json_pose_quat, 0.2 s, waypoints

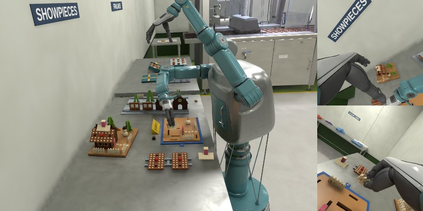R 483 151 109, -9 42 -90, 23 89 39, 2, tips 15 37 124, 21 53 126, 4 55 125. L 497 9 524, 6 0 -100, -100 0 -6, 96, tips 15 12 123, 21 -106 124, 4 -106 125. Base. Camera 747 1290 711, -16 -91 -39, -98 20 -6
{"right": {"position": [0.483, 0.151, 0.109], "rotation": [0.071, -0.105, -0.969, -0.211], "gripper": 0.002, "thumb": [0.015, 0.037, 0.124], "index": [0.021, 0.053, 0.126], "middle": [0.004, 0.055, 0.125]}, "left": {"position": [0.497, 0.009, 0.524], "rotation": [0.021, -0.707, 0.707, -0.021], "gripper": 0.096, "thumb": [0.015, 0.012, 0.123], "index": [0.021, -0.106, 0.124], "middle": [0.004, -0.106, 0.125]}, "base": [0.000, 0.000, 0.000]}

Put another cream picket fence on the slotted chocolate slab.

{"right": {"position": [0.483, 0.151, 0.051], "rotation": [0.070, -0.105, -0.969, -0.212], "gripper": 0.000, "thumb": [0.016, 0.048, 0.121], "index": [0.020, 0.046, 0.123], "middle": [0.004, 0.052, 0.124]}, "left": {"position": [0.496, 0.010, 0.524], "rotation": [0.019, -0.709, 0.705, -0.018]}}
